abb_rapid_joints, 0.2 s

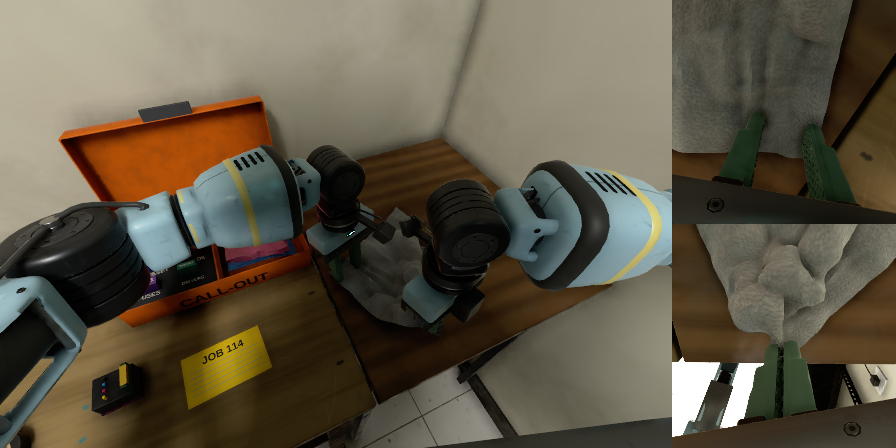R joints 103 44 -88 127 83 -94 51, 366 -173 865, -10 -5 -99, 53 -85 0, 2. L joints 102 1 -87 68 84 -85 -79, 506 -59 820, -14 -10 -99, -57 82 0, 32. Torso joints 405. Base. Head -6 49. Camera 192 -8 1307, 66 -7 -75, -10 -100 0
T_ROB_R: MoveAbsJ [103.4,44.2,-87.6,126.9,83.1,-94.0,50.6], vmax, fine, tool0;
T_ROB_R: g_MoveTo 2.4;
T_ROB_L: MoveAbsJ [101.6,1.4,-87.0,67.9,84.5,-84.8,-79.4], vmax, fine, tool0;
T_ROB_L: g_MoveTo 32.2;
Set_torso [404.8];
Set_base [0.0,0.0,0.0];
Set_head [-5.7,48.7];

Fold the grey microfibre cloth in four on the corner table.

T_ROB_R: MoveAbsJ [103.4,44.2,-87.6,126.8,83.1,-94.0,50.6], vmax, fine, tool0;
T_ROB_R: g_MoveTo 3.1;
T_ROB_L: MoveAbsJ [101.3,1.3,-87.2,67.6,84.3,-84.5,-79.6], vmax, fine, tool0;
Set_base [0.0,-0.1,0.0];
